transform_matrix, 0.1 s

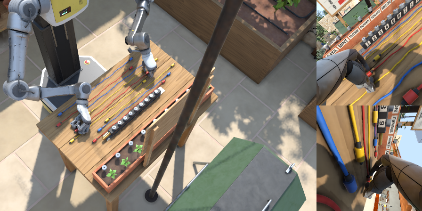R 545 -368 8, 1 -82 -57, 100 1 0, 13, tips 16 30 122, 18 72 124, 7 47 79, -11 44 71. L 545 191 4, 0 -2 -100, -98 18 0, 12, tips 16 -31 122, 18 -71 124, 7 -47 79, -11 -44 71. Base. Camera 1229 -707 1708, -25 41 -88, 72 68 11
right matrix: -0.008 1.000 0.008 0.545 0.571 0.011 -0.821 -0.368 -0.821 -0.002 -0.571 0.008; gripper: 0.013; thumb: 0.016 0.030 0.122; index: 0.018 0.072 0.124; middle: 0.007 0.047 0.079; ring: -0.011 0.044 0.071
left matrix: -0.180 -0.984 -0.005 0.545 -0.984 0.180 -0.018 0.191 0.018 0.001 -1.000 0.004; gripper: 0.012; thumb: 0.016 -0.031 0.122; index: 0.018 -0.071 0.124; middle: 0.007 -0.047 0.079; ring: -0.011 -0.044 0.071
base: 0.000 0.000 0.000

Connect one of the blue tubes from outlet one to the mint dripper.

right matrix: -0.008 1.000 0.008 0.545 0.571 0.011 -0.821 -0.369 -0.821 -0.002 -0.571 0.014; gripper: 0.012; index: 0.017 0.072 0.124; ring: -0.011 0.044 0.070
left matrix: -0.180 -0.984 -0.005 0.545 -0.983 0.180 -0.018 0.191 0.018 0.002 -1.000 0.010; thumb: 0.017 -0.030 0.122; index: 0.017 -0.071 0.123; middle: 0.007 -0.047 0.080; ring: -0.011 -0.043 0.071
base: 0.000 0.000 0.001
